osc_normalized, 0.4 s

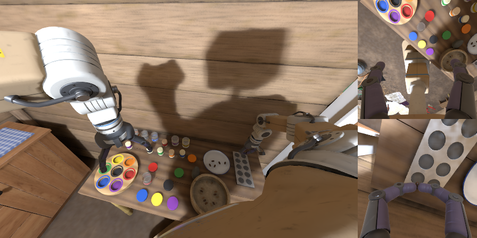R 218 -650 41, 0 1 -100, 37 93 1, 2, tips 0 -10 130, 0 9 131. L 347 -16 390, 0 0 -100, 0 -100 0, 126, tips 0 75 146, 0 -74 147. Base. Head -32 42. Camera 85 -49 746, 63 -39 -67, -53 -85 0

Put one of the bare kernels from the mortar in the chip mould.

[0.009, 0.008, -0.160, 0.000, 0.000, 0.000, 1.00, 0.000, 0.000, 0.000, 0.000, 0.000, 0.000, 0.000, 0.000, 0.000, 0.000, 0.000, 0.000, -1.00, 0.000, 0.000, 0.000, 0.000, 0.000, 0.000, 0.000, 0.000, 0.000, 0.000, 0.000]
